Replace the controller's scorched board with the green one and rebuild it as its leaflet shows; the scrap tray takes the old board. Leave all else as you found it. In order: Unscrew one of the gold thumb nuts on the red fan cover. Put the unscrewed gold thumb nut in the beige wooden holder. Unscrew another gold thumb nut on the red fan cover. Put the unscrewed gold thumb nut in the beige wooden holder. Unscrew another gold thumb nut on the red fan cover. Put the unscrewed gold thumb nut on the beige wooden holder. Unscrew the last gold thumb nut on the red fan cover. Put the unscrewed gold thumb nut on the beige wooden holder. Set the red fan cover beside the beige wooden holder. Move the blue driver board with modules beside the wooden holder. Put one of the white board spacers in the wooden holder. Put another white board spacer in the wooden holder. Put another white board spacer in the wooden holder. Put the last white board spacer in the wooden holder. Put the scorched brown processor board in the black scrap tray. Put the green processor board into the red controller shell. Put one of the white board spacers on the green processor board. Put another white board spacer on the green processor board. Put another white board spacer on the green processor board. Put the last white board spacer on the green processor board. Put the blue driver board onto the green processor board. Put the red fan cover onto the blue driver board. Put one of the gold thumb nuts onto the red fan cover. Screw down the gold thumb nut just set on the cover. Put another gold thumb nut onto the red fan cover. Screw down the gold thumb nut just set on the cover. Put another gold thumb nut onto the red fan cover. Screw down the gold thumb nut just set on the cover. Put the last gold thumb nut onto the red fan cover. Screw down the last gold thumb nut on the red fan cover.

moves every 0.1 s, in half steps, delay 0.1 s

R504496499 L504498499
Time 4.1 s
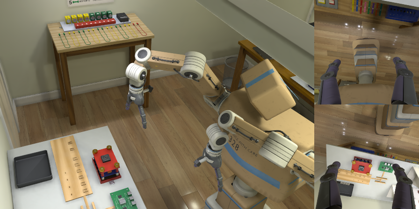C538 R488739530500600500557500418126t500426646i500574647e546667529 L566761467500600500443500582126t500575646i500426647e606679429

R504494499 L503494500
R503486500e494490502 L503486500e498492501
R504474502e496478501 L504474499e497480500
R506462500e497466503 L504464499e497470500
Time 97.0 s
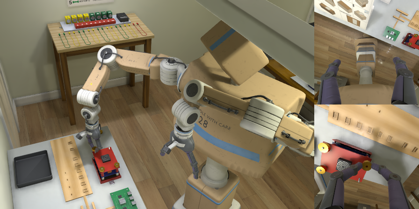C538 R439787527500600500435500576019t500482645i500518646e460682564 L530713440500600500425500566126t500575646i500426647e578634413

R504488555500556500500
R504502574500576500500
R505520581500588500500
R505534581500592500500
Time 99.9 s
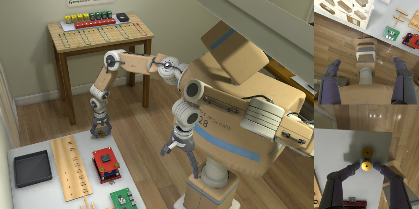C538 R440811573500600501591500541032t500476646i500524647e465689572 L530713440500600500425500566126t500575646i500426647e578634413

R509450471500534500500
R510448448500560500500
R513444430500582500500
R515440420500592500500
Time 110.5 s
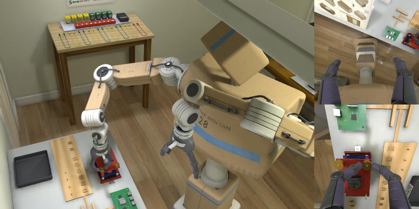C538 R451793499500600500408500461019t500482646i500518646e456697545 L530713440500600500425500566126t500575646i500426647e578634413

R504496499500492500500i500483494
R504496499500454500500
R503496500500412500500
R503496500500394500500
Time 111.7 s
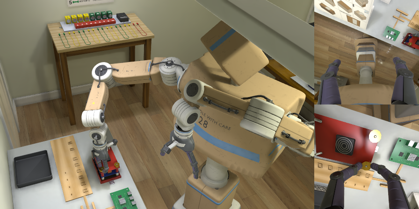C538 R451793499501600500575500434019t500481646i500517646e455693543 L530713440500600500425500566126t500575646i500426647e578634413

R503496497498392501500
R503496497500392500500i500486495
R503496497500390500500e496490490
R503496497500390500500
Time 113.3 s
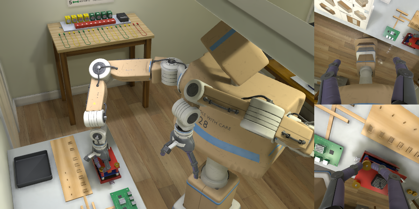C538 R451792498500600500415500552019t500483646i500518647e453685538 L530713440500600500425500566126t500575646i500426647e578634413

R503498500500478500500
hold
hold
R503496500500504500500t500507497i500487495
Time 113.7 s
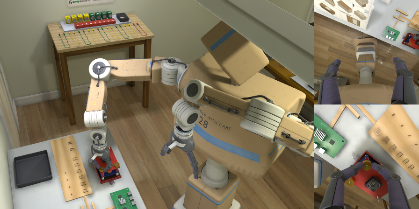C538 R451793498500600500410500544019t500483646i500518647e453685538 L530713440500600500425500566126t500575646i500426647e578634413

R503496500500514500500t500503499i500496499
R503498500500550500500t500499500i500501500
R504498499500588500500t500497500i500503500
R504498502500606500500t500495500i500505500
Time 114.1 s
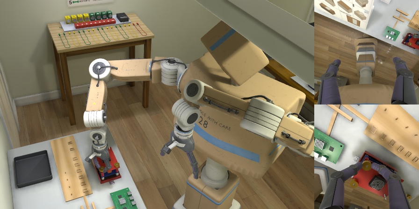C538 R451793498500600500432500573023t500481646i500520647e453686539 L530713440500600500425500566126t500575646i500426647e578634413

R504496502500610500500t500495500i500505500
R503496500501610502500i500503499e501508502
R503496500501608502500i500501499
R503496500500610500500
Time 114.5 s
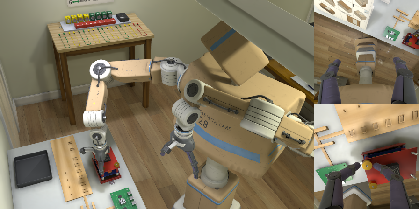C538 R451792498500600500508500600032t500476646i500524646e453688540 L530713440500600500425500566126t500575646i500426647e578634413

R503498500500610500500i500499500
R503498500501608502500e500504497
R503496500501608502500
R504496499500608500500
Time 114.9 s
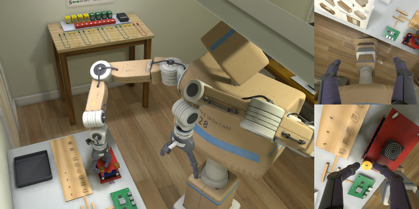C538 R451793498500600501579500561031t500476646i500524646e454690541 L530713440500600500425500566126t500575646i500426647e578634413

R503496500500610500500
R501496502500608500500
R504498502500608500500
R504498502501608502500
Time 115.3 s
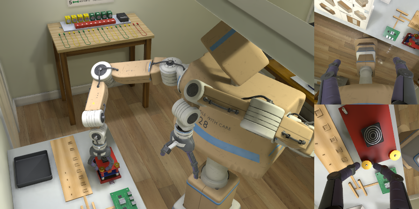C538 R451793498501600500598499482031t500476646i500524646e454692543 L530713440500600500425500566126t500575646i500426647e578634413

R503496500500608500500e500504497
R503496500500610500500
R503496500500608500500
R503496500500608500500
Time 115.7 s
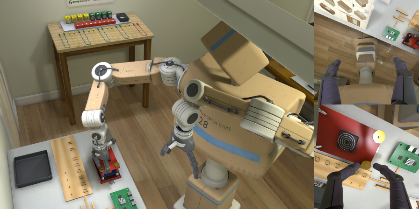C538 R451793498501600500553500415031t500476646i500524646e455694543 L530713440500600500425500566126t500575646i500426647e578634413

R503496500500608500500
R503496500500610500500
R503498500500608500500
R504498499500608500500e502504499
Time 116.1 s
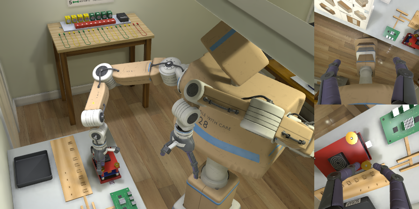C538 R451793499501600500473500404031t500476646i500524646e456696545 L530713440500600500425500566126t500575646i500426647e578634413

R504496499500608500500
R503496500501608502500
R504498502501602502500
R503496500498562501500
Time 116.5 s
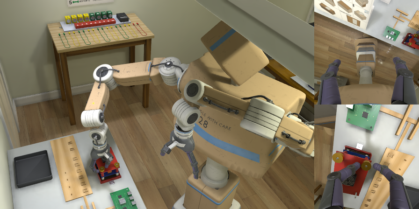C538 R451793498500600500412500452031t500476646i500524646e456697545 L530713440500600500425500566126t500575646i500426647e578634413

R503496500500522500500
R503496500
hold
Rt500505500i500495500
hold
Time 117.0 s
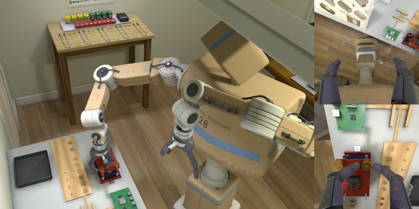C538 R451793498500600500408500461031t500476646i500523646e456698545 L530713440500600500425500566126t500575646i500426647e578634413

hold
Ri500495500
Ri500498499
Rt500505498i500493497
Rt500508497i500489496
Rt500508497
R503496500498492501500
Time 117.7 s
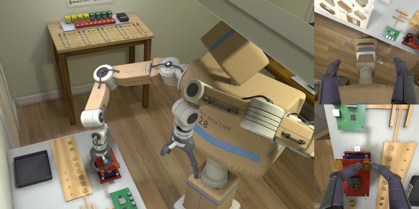C538 R451793498500600500408500461021t500481645i500518646e456698545 L530713440500600500425500566126t500575646i500426647e578634413

R504496502498454501500t500508497i500489496
R504496502500412500500
R503496500500392500500t500509497i500488496e495488491
R503496500500390500500t500510497i500486495
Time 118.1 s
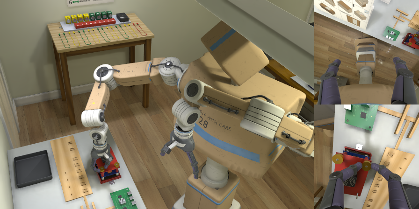C538 R451793498500600500434500425020t500481645i500518646e456696545 L530713440500600500425500566126t500575646i500426647e578634413

R501496502500390500500i500485495
R501496502500390500500
R502496499500388500500
R502496499500390500500
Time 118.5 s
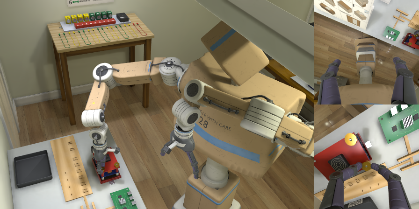C538 R451793499501600500512500401020t500481646i500518646e455695544 L530713440500600500425500566126t500575646i500426647e578634413

R502496499500392500500e496492490
R502498499498390501500
R502496499498388501500
R502496499500392500500
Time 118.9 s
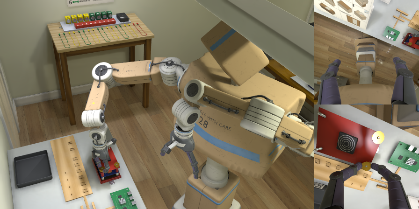C538 R451793499501600500581499441020t500481646i500518646e455693543 L530713440500600500425500566126t500575646i500426647e578634413

R502498499500388500500e495488486
R503498497498390501500
R503496497498388501500
R503498497500388500500
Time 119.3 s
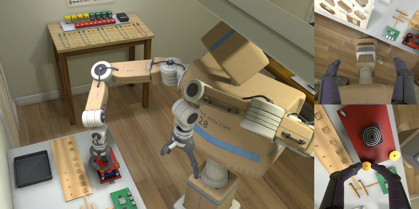C538 R451793499500600500598499522020t500481646i500518646e454691542 L530713440500600500425500566126t500575646i500426647e578634413

R503498497500392500500
R504498499498392501500
R504498499498388501500
R504498499500392500500e497488487
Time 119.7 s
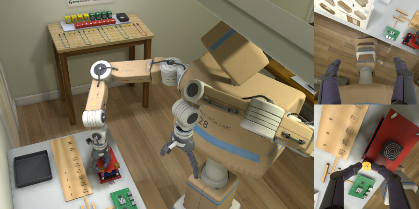C538 R451793499500600500550500587020t500482646i500518646e454689541 L530713440500600500425500566126t500575646i500426647e578634413

R506498498500390500500
R506498500500388500500
R506498500500388500500
R506498500500388500500
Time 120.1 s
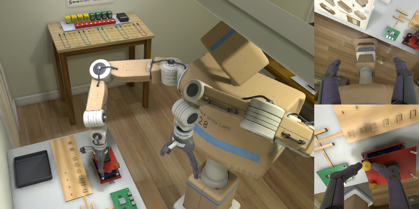C538 R451793499499600500469500595020t500482646i500518646e453687540 L530713440500600500425500566126t500575646i500426647e578634413

R506498500500390500500
R505498503500398500500e498488489
R505498503500436500500
R504500502502478499500
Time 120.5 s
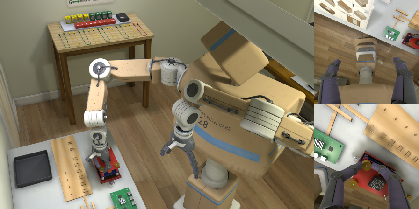C538 R451793499499600500412500547020t500482646i500518646e453684538 L530713440500600500425500566126t500575646i500426647e578634413

hold
hold
R503496500500500500500
hold
hold
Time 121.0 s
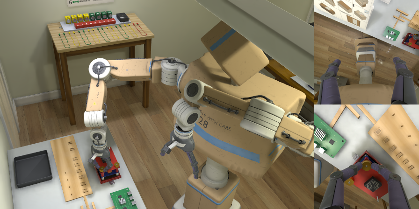C538 R451793499500600500410500543020t500482646i500518646e453684538 L530713440500600500425500566126t500575646i500426647e578634413

hold
R504498502500506500500t500508497i500487495
R505500503500516500500t500503499i500495498
R505500503500552500500t500499500i500501500
R504498502500590500500t500497500i500503500
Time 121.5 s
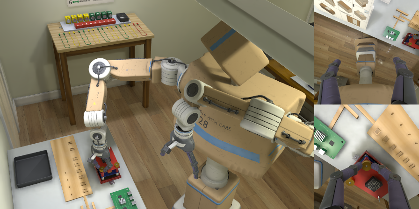C538 R451793499500600500415500552020t500482646i500518646e453685539 L530713440500600500425500566126t500575646i500426647e578634413

R503498500500606500500t500496500i500504500
R503496500501608502500t500497500
R503496500501608502500
R503496500498612501500t500499500e501506502
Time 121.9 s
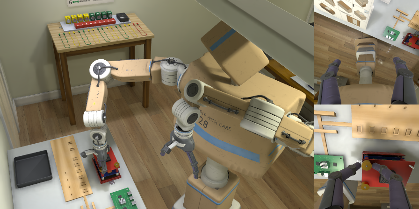C538 R451793499500600500478500597028t500477646i500522646e453688540 L530713440500600500425500566126t500575646i500426647e578634413

R503496500500608500500t500499500i500501500
R504496502500606500500
R503498500500606500500
R503498500500610500500
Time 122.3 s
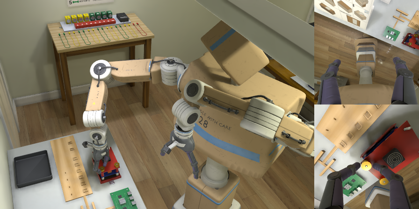C538 R451793499500600500557500582030t500477646i500523646e454690541 L530713440500600500425500566126t500575646i500426647e578634413

R503496500501610502500
R503496500501610502500
R503496500500608500500e501508502
R503496500500608500500
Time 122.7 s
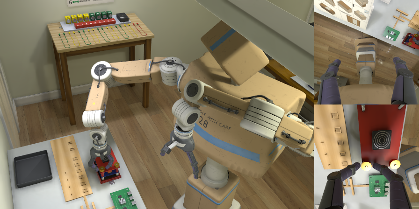C538 R451793499500600500599500513030t500476646i500523646e454692543 L530713440500600500425500566126t500575646i500426647e578634413

R503496500500608500500
R503498500500608500500
R506498500500610500500e501504502
R504496502500608500500
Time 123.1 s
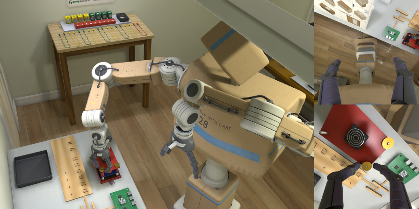C538 R451793499501600500576500436030t500476646i500523646e455693544 L530713440500600500425500566126t500575646i500426647e578634413

R503496500500608500500
R503498500500610500500
R503496500500610500500
R503496500500608500500
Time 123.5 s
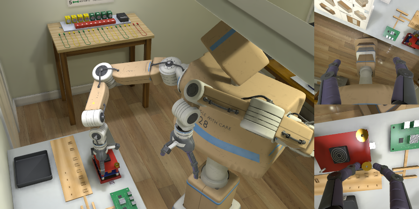C538 R451793499501600500505500400030t500476646i500523646e456695545 L530713440500600500425500566126t500575646i500426647e578634413

R503496500500610500500e500504497
R504496499500608500500
R504496499500610500500
R503498500501602502500
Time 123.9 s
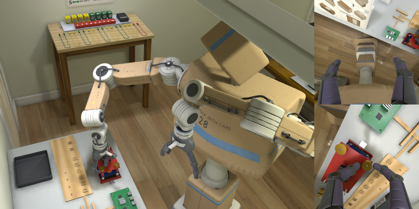C538 R451793499501600500429500430030t500476646i500523646e456697545 L530713440500600500425500566126t500575646i500426647e578634413

R503498500501562502500
R503496500
hold
hold
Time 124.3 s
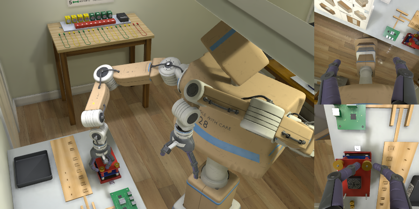C538 R451793499500600500408500461030t500476646i500523646e456697545 L530713440500600500425500566126t500575646i500426647e578634413

Rt500504500i500496500
hold
Rt500504500i500496500
Rt500504500i500496500
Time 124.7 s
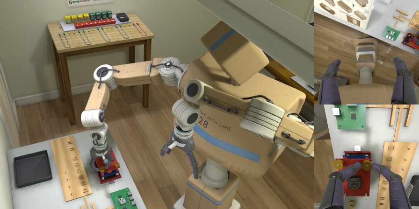C538 R451793499500600500408500461023t500480646i500520647e456697545 L530713440500600500425500566126t500575646i500426647e578634413

Rt500501500i500498500
Rt500505498i500492497
Rt500509497i500486495
Rt500510496i500484494
R503496500500494500500t500511496
R504496502500454500500
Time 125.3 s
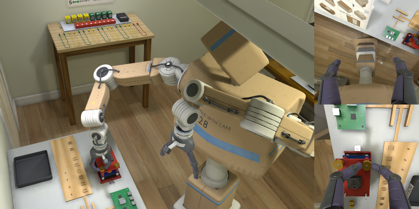C538 R451793499500600500409500459020t500482645i500518646e456697545 L530713440500600500425500566126t500575646i500426647e578634413

R503496500498412501500i500485495
R503496500500396500500e496488495
R504496499500392500500
R504496499500392500500
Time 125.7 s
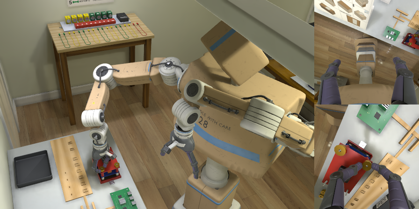C538 R451793499500600500459500409020t500482645i500518646e456696545 L530713440500600500425500566126t500575646i500426647e578634413

R504496499500388500500
R504496499500388500500
R504496499500388500500
R506496500500390500500e495488488
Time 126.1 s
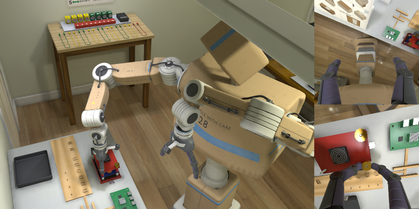C538 R451793499500600500541500409020t500482645i500518646e455695544 L530713440500600500425500566126t500575646i500426647e578634413

R504496499500390500500
R504496499500392500500
R506496500500390500500
R506496500500388500500
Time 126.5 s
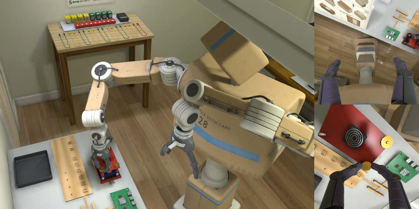C538 R451793499500600500595500469020t500481646i500518646e454692543 L530713440500600500425500566126t500575646i500426647e578634413

R503496500500388500500
R503496500500388500500
R506496500500390500500e496488490
R504496499500392500500
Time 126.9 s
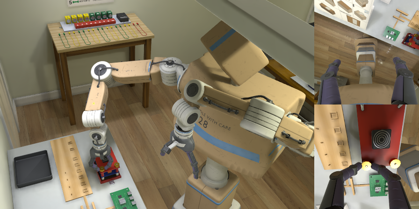C538 R451793499501600500587499550020t500481646i500517646e454690542 L530713440500600500425500566126t500575646i500426647e578634413

R503496500500390500500
R504496499498390501500
R504496499498388501500
R506496500500390500500e498490491
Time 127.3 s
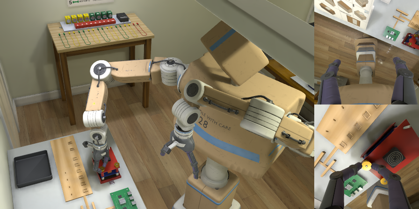C538 R451793499500600500521500598020t500482646i500518646e454689541 L530713440500600500425500566126t500575646i500426647e578634413

R504496499500392500500
R504496499500388500500
R504496499500388500500
R503496500500390500500e498488491
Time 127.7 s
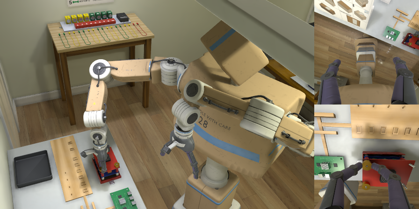C538 R451793499500600500442500581020t500482645i500519646e453687539 L530713440500600500425500566126t500575646i500426647e578634413

R503496500500396500500
R503496500500434500500
hold
hold
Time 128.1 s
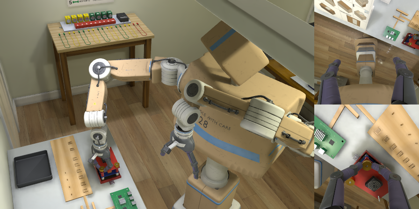C538 R451793499500600500410500544020t500482645i500519646e453685538 L530713440500600500425500566126t500575646i500426647e578634413

hold
R504496499500504500500t500505498i500492497
R504496499500514500500t500501500i500499500
R503496500500550500500t500498500i500502500
